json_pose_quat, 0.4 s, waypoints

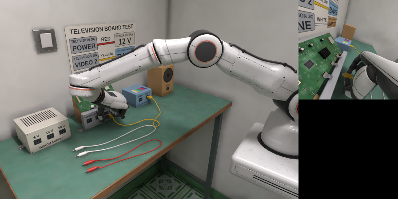R 713 240 32, 29 -14 -95, -18 -98 8, 5, tips 24 48 154, 26 85 156, 9 63 91, -14 61 81, -31 59 74. Base. Camera 45 789 508, 57 -71 -41, -78 -63 0
{"arm": {"position": [0.713, 0.240, 0.032], "rotation": [0.056, 0.983, -0.085, 0.150], "gripper": 0.005, "thumb": [0.024, 0.048, 0.154], "index": [0.026, 0.085, 0.156], "middle": [0.009, 0.063, 0.091], "ring": [-0.014, 0.061, 0.081], "little": [-0.031, 0.059, 0.074]}, "base": [0.000, 0.000, 0.000]}

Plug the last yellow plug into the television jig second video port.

{"arm": {"position": [0.727, 0.238, 0.032], "rotation": [0.065, 0.982, -0.087, 0.155], "gripper": 0.000, "thumb": [0.025, 0.052, 0.153], "index": [0.026, 0.082, 0.155], "ring": [-0.014, 0.061, 0.080]}}
